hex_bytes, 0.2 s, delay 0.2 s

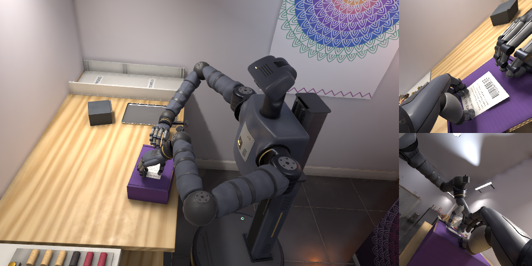R -86 880 971, -9 50 -86, -5 -87 -49, 17, tips 16 31 124, 21 63 125, 4 63 125, -13 64 122, -28 66 110. L -110 891 844, -3 100 1, 99 3 -11, 39, tips 14 -19 125, 21 -72 126, 3 -72 126, -13 -72 121, -27 -75 109. Base. Camera 1834, 6 62 78, 100 -9 0

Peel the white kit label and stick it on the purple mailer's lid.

7FB7FF7FF800800800CF28008008008008008008008008008008008008008008008E97F88018008008009528037EB7FD80080080080E80E7FC800800800800800800800800800
